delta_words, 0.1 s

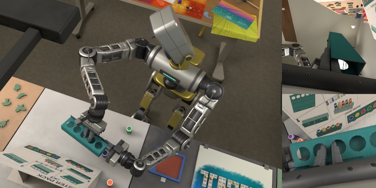R -159 1014 347, -29 85 -44, -82 2 57, 13. L -100 1028 343, -82 1 57, -56 -22 -80, 1. Base. Camera 1240, 7 86 50, 100 -8 0

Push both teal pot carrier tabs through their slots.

R right 7 down 1 away 9 tipaway 0 close 5 L right 0 tipaway 2 tipright 1 close 1
